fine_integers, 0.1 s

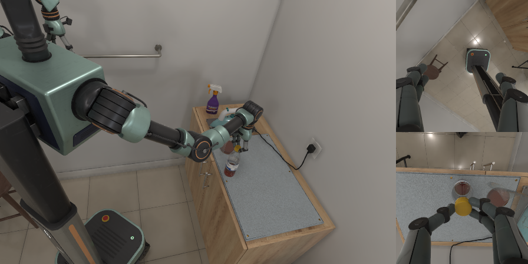R 562 -500 216, 0 1 -100, 64 77 0, 21, tips 0 -19 145, 12 19 146, -12 19 146. L 315 324 507, 0 -2 -100, 0 -100 2, 124, tips 0 71 146, 12 -70 147, -12 -70 147. Camera -256 -635 1055, 65 29 -70, 51 -85 12
56200,-50045,21649,-10714,-29506,-75,2073,0,-1878,14466,1152,1924,14603,-1151,1886,14563,31526,32433,50654,31229,-3,16,12441,0,7140,14583,1151,-7011,14695,-1151,-7011,14695

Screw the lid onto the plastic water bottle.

55913,-49516,23084,-9832,-29895,-192,568,0,868,13133,1151,-535,13536,-1152,-284,13689,33392,30521,48799,29864,-3,224,10456,0,6040,14583,1151,-5911,14695,-1152,-5911,14695
